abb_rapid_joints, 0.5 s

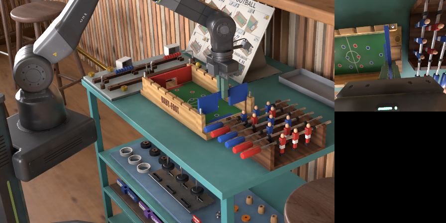R joints 39 50 73 0 57 -20, 461 -414 118, 0 0 -100, -33 -94 0, 8. Torso joints 423. Base. Camera -849 -1341 897, 66 59 -46, 64 -77 -7
MoveAbsJ [39.3,49.6,73.3,-0.1,57.0,-20.1], vmax, fine, tool0;
g_MoveTo 7.9;
Set_torso [422.7];
Set_base [0.0,0.0,0.0];

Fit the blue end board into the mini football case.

MoveAbsJ [39.4,50.6,73.7,-0.1,55.5,-20.1], vmax, fine, tool0;
g_MoveTo 0.0;
Set_base [0.0,-0.1,0.0];
